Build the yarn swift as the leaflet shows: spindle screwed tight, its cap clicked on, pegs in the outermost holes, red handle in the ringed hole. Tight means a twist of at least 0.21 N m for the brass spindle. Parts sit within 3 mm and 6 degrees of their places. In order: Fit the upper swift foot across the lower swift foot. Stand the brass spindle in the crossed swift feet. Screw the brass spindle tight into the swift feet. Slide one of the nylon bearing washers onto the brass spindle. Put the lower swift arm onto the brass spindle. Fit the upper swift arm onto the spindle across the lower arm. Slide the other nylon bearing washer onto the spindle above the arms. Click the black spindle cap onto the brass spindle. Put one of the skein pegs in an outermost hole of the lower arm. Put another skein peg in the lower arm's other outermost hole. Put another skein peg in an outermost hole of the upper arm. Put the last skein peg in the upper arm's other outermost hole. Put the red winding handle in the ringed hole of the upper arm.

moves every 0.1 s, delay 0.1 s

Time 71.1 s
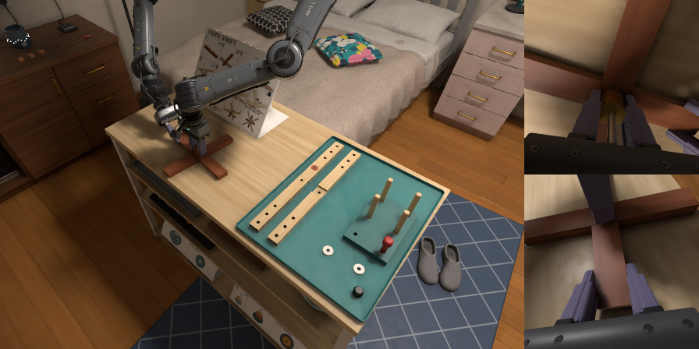C548 R426704480550567445426500433040e392603572 L443701461500600500424500565029e515612456

hold
R500500500500499500517 L500501500500501500514
hold
hold
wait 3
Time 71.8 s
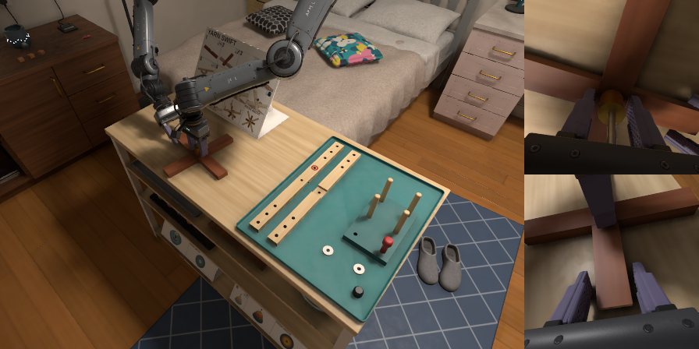C548 R426704480550567445426500433057e392603572 L443702461500600500424500565043e515612456

hold
hold
R497490504 L500488500
R492479509 L500475500
R486474515501503500500 L500467499
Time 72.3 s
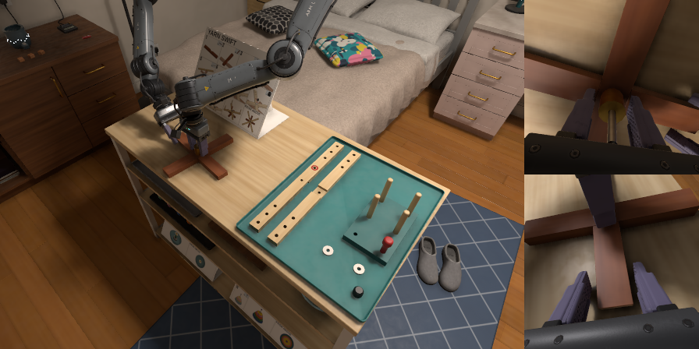C548 R426703480550567445426500433057e391602573 L443700461500600500424500565043e515612456

R483475519501506500500 L500463499e496482480
R479476525502510501500 L505459494500500500500e493458459
R473478532503514501500 L512455488e498444450
R469479536503516501500 L524459480500498499500e510447454
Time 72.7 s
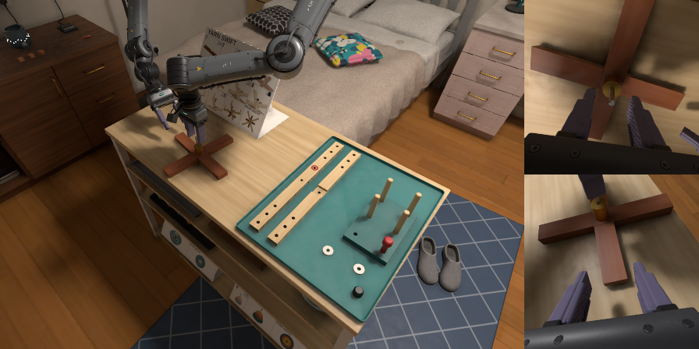C548 R418692489544569442420501440057e385594587 L443683460499600499424499565043e514603446

R469480538504517501500 L533467475499497499500e522456461
R469479536504518501500 L537478470497496500500e530462467
R469478534503518501500 L539488466495494501500e534464471
R468477533503518501500 L541497464495493502500e536467476
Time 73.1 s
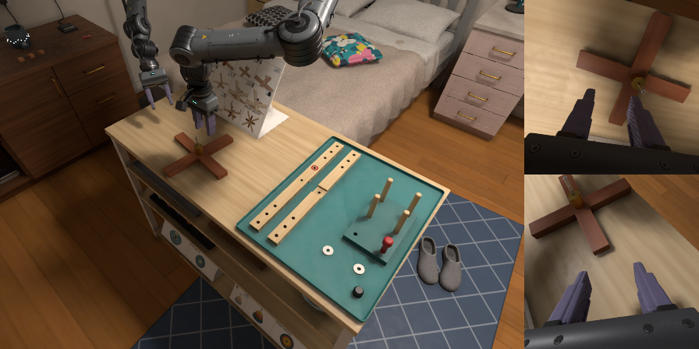C548 R404682505527573437407502463057e383582607 L456668449498600496422501562043e523583428

R468475533504518501500 L541503464495493502503e538471481
R467473533504517501500 L540507463494492502500e539484488
R467474534503516502500 L539509464493492502500e541495493
R471479531503513502500 L540512465493492503500e542499497
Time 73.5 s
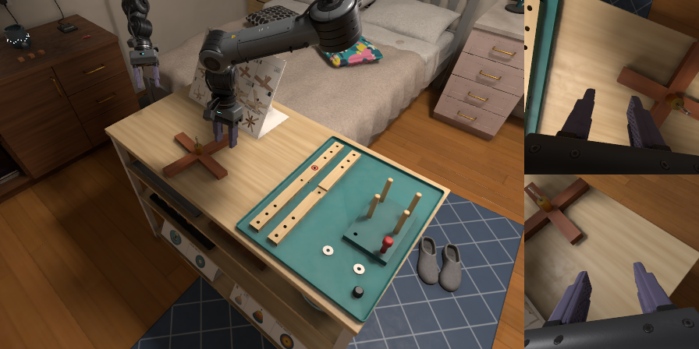C548 R389671520508577436401501489057e385568622 L473669433496599487415503553043e540571420

R478485525502509500500 L540513464492491503500
R486492514501505500500 L539514463492491503500
R494498506 L538515464492491503500
R499500501500501500500 L539514464492491503500
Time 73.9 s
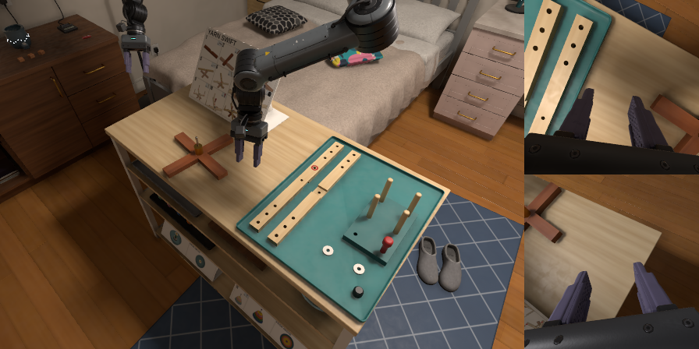C548 R379664531497579439400500504057e388558629 L491675417494597475409505540046e558571419

L538514464492492503500
L538515464492492503500
L539514464492491503500e526498507
L539513464492491503500e524496506
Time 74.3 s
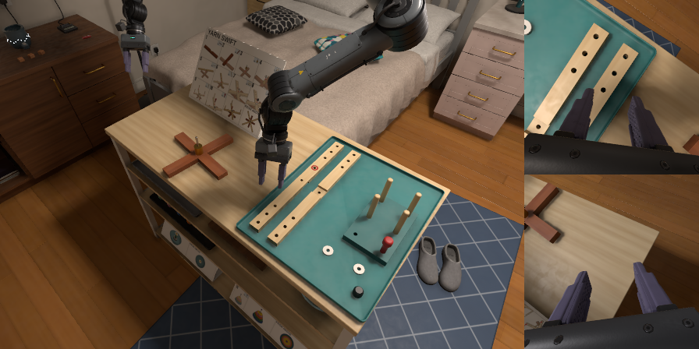C548 R379664531497579439400500505057e388557630 L508681401494593463404505527046e573572422

L538513463493492503500e522498507
L539512464493493503500e519499507
L539511464493493503500
L539509464494493503500
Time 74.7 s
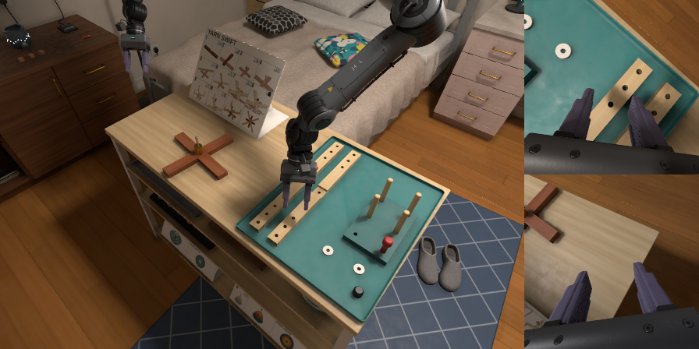C548 R379664531497579439400500505057e388557630 L525687385496588452401503514046e582571425

L539508465495494502500
L534507469496496502500
L526505477497497501500
R500500500 L515503486
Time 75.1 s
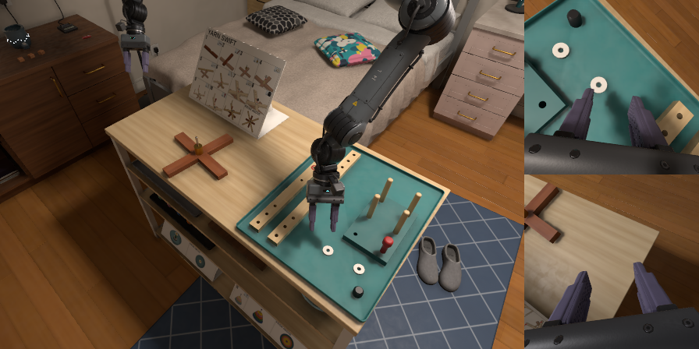C548 R379664531497579439400500505057e388558630 L542691370498584446400501505046e587571427

L506501494
hold
hold
L499501500
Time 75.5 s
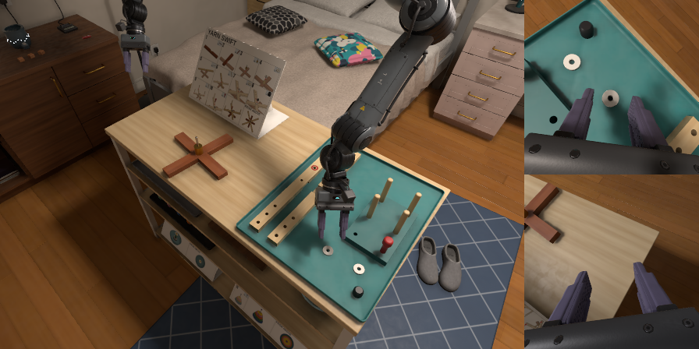C548 R379664531497579439400500505057e388558630 L546692366498583444400500504046e588572427

L498508494
L498516489
L498520489500500501500
L499521493
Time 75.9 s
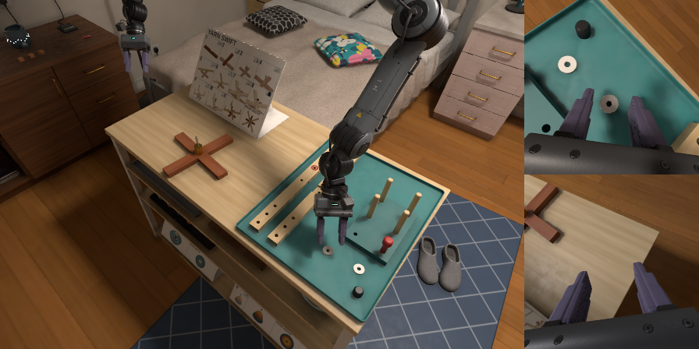C548 R379664531497579439400500505057e388558630 L545696363498583444400500504046e584575427

L500519496
L500515499
L500509500
hold
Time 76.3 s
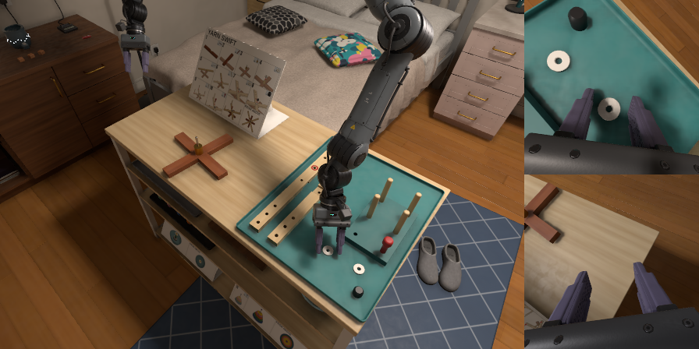C548 R379664531497579439400500505057e388558630 L545704361497583445400499504046e579581427

hold
L500499500500500500460
L500500500500500500460
L500500500500500500460
hold
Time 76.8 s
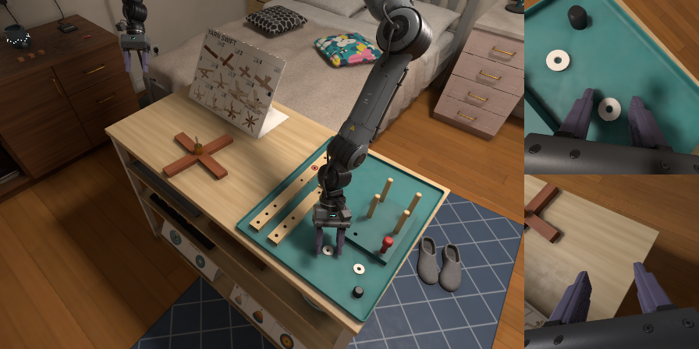C548 R379664531497579439400500505057e388558630 L545704361497583444400500504039e578582427

L500500500500500500468
hold
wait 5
L498487502e505488497
L494476507500501500500
